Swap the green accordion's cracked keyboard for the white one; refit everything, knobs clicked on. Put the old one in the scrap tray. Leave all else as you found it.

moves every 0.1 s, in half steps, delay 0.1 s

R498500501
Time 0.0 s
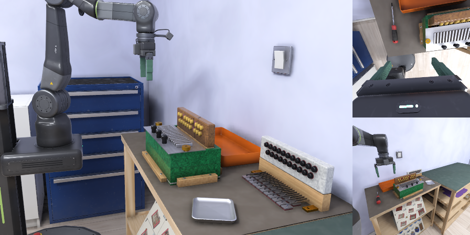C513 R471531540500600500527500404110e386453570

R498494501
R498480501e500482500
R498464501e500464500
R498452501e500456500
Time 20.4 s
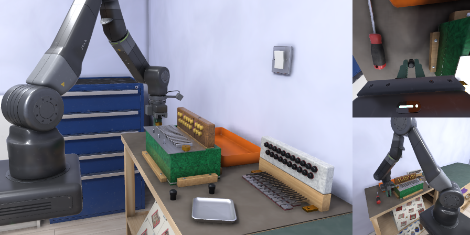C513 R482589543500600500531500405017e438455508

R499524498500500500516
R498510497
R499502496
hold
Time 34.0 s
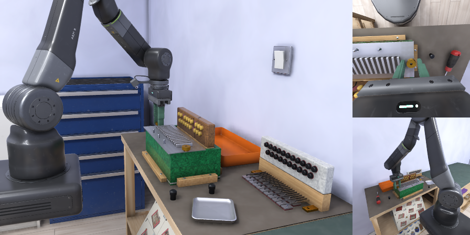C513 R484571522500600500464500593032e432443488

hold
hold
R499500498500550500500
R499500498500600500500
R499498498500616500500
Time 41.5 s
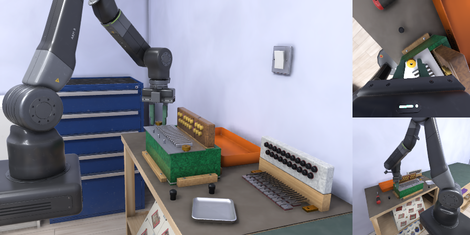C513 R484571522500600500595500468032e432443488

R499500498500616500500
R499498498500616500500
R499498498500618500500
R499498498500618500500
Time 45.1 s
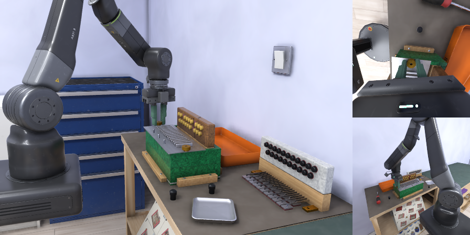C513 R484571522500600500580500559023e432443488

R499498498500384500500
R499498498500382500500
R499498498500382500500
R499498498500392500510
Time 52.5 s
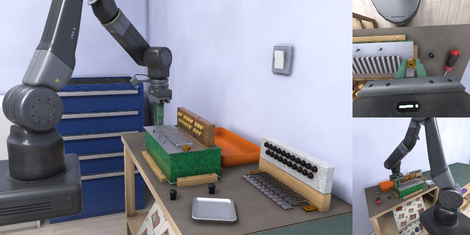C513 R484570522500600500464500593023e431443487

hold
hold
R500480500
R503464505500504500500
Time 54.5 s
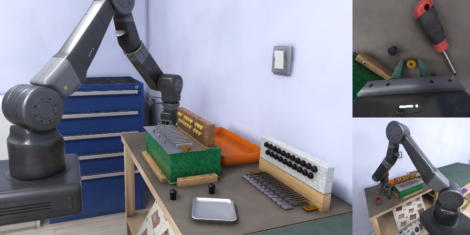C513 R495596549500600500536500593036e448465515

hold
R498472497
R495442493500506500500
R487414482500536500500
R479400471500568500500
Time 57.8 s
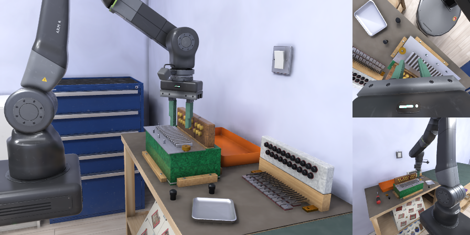C513 R502557462500600500416500554036e431438462

R514518468499556498500
R510522476499526498500
R505514487
R502504496500502500500
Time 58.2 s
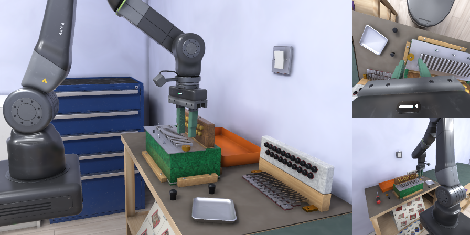C513 R506561456500600500441500580036e437440461

hold
hold
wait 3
R497498502
hold
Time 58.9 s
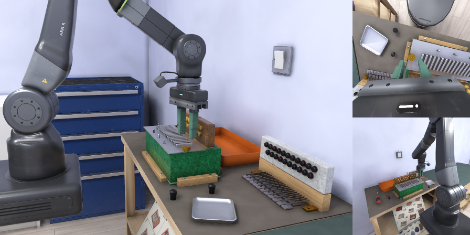C513 R506561456500600500441500581036e438440460

hold
hold
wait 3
R497520500
R497540500
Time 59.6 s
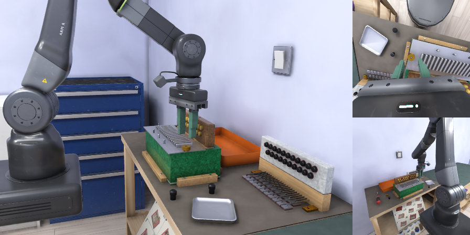C513 R506562456500600500441500581036e438440461

R499546498
R499540498
R497522500
hold
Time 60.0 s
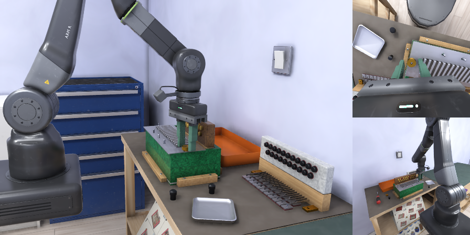C513 R506571455500600500441500581036e444443462

hold
R498500501500500500463
hold
hold
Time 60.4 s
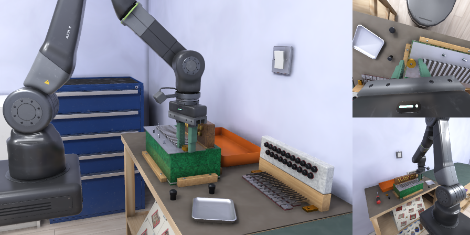C513 R506571456500600500441500581036e445443462

hold
hold
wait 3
R497498500499450498500
R497498500499402498500
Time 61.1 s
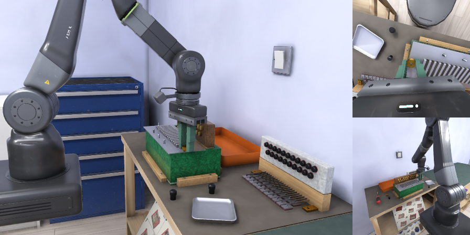C513 R506571456500600500441500580022e445443462

R499498498500386500500
R499498498500384500500
R499498498500382500500
R499498498500382500500
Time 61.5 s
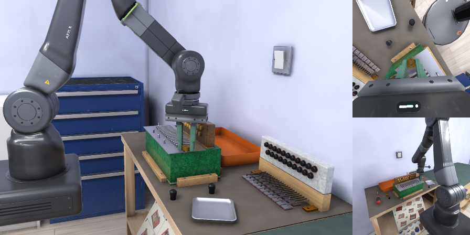C513 R506571456500600500401500513022e445443462

R499498498500384500500
R499498498500384500500
R499498498500384500500
R500498500500382500500
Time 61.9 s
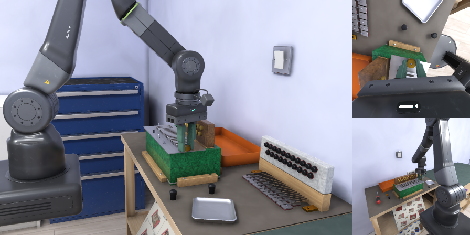C513 R505571456500600500428500431022e445443462

R500498500500382500500
R500498500500384500500
R500498500500384500500
R500498500500382500500
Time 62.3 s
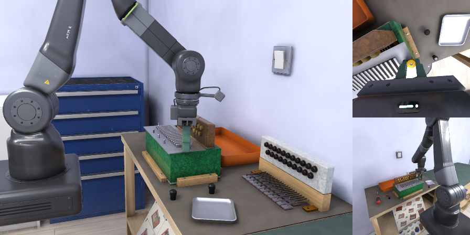C513 R505571456500600500508500400022e445443462

R500498500500382500500
R500498500502384499500
R500498500502384499500
R500498500500384500500
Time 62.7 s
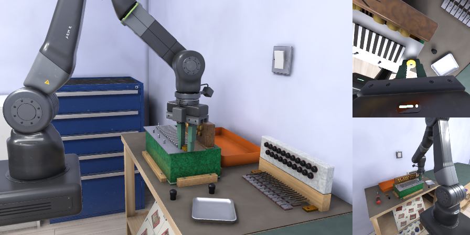C513 R506571456500600500583500444022e445443462

R500498500500382500500
R498498501502382499500
R498498501502384499500
R498498501500384500500
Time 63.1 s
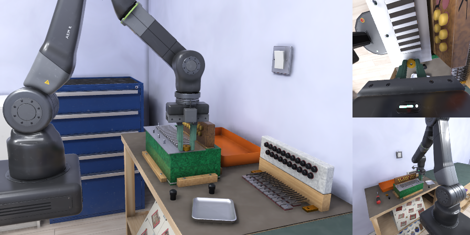C513 R506571456500600500596500529022e445443462

R498498501500382500500
R498498501500392500510
R498498501500432500500
hold
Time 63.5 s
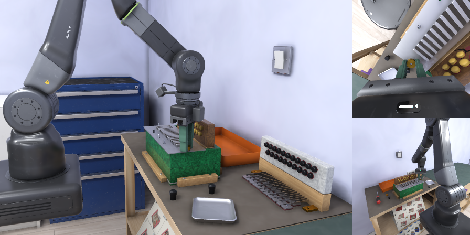C513 R506571456500600500540500592022e445443462

hold
hold
R497498500500500500500
hold
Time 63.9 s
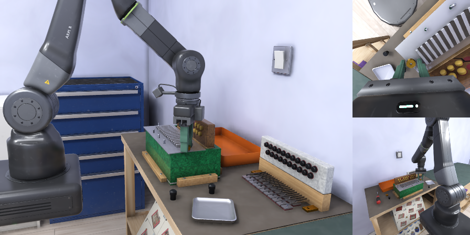C513 R506571456500600500530500595032e445443462

hold
hold
R500500500500550500500
R500500500500598500500
R497498500500616500500
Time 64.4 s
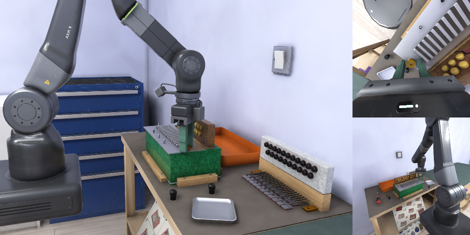C513 R506571456500600500554500584032e445443462

R497498500500616500500
R497498500500616500500
R498500501500618500500
R498500501500618500500
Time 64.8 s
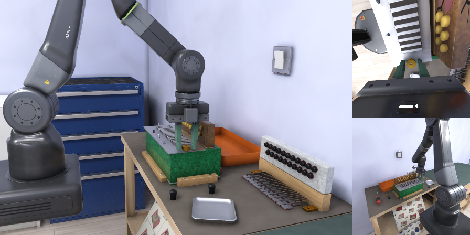C513 R506571456500600500599500512032e445443462

R497500500500616500500
R499498498500616500500
R500498500500616500500
R498498501500616500500
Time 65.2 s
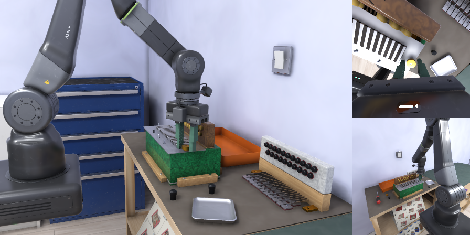C513 R506571455500600500572500430032e445443462

R498500501500618500500
R497500500500618500500
R497498500500616500500
R498498501500616500500
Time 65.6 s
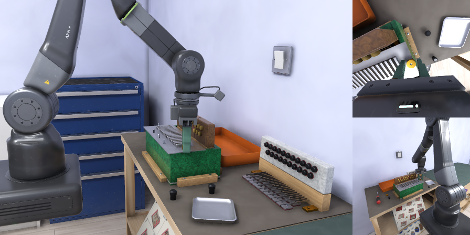C513 R506571456500600500491500400032e445443462

R498498501500616500500
R500500500500616500500
R499500498500618500500
R497500500500618500500
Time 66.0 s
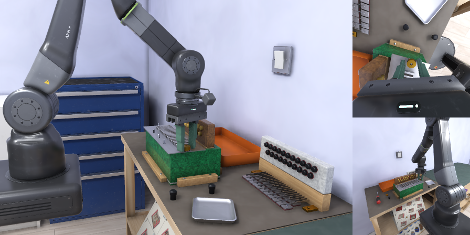C513 R506571456500600500417500444032e445443462

R497498500500616500500
R498498501500616500500
R498498501500616500500
R498500501500616500500
